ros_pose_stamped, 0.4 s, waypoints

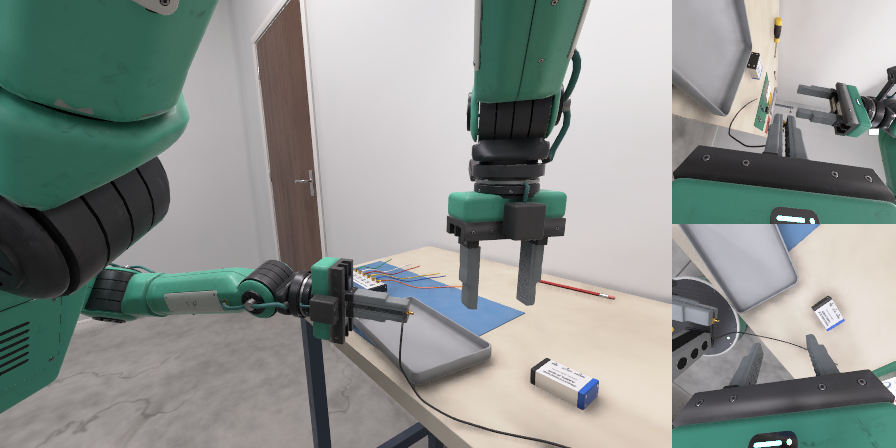R 286 -589 135, 1 5 -100, 33 -94 -4, 58. L 302 -473 102, -13 -99 -7, -1 -7 100, 5. Camera -103 -509 300, 95 27 -18, 26 -96 -8
right_pose: {position: {x: 0.2857, y: -0.5892, z: 0.1349}, orientation: {x: -0.986, y: -0.168, z: -0.007, w: 0.022}}
right_gripper: {position: 0.0579}
left_pose: {position: {x: 0.3020, y: -0.4733, z: 0.1023}, orientation: {x: 0.729, y: -0.046, z: -0.044, w: 0.682}}
left_gripper: {position: 0.0048}

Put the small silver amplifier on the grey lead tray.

right_pose: {position: {x: 0.2883, y: -0.6206, z: 0.1245}, orientation: {x: -0.970, y: 0.244, z: 0.003, w: 0.014}}
left_pose: {position: {x: 0.3024, y: -0.4729, z: 0.1024}, orientation: {x: 0.728, y: -0.046, z: -0.044, w: 0.682}}
left_gripper: {position: 0.0001}
